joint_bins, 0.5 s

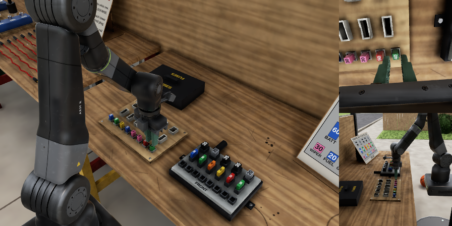R joints -20 29 110 0 41 20, 422 62 63, 0 0 -100, -1 -100 0, 20. Torso joints 449. Base. Camera -56 -493 795, 55 54 -64, 70 -72 -1

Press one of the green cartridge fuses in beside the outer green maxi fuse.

128 135 130 128 120 128 46 128 128 128 128
